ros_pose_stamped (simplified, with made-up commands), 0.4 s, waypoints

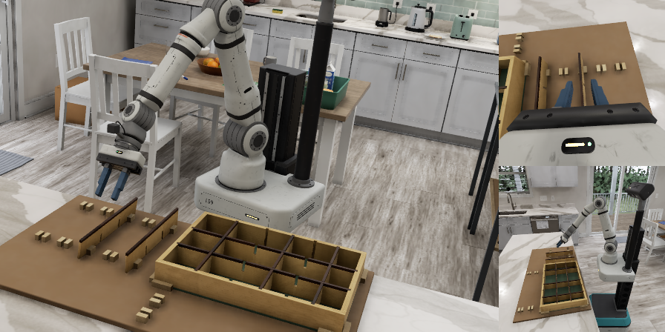R 577 -96 141, 67 13 -73, 20 -98 0, 34. Base. Camera 1666 880 835, -82 -44 -38, -50 86 11
pose: {position: {x: 0.5770, y: -0.0959, z: 0.1407}, orientation: {x: -0.926, y: -0.092, z: -0.364, w: 0.036}}
gripper: {position: 0.0344}
base: {forward: 0.0000, left: 0.0000, turn_left: 0.000}

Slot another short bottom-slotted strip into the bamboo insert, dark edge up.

pose: {position: {x: 0.5776, y: -0.0965, z: 0.0607}, orientation: {x: -0.927, y: -0.091, z: -0.363, w: 0.037}}
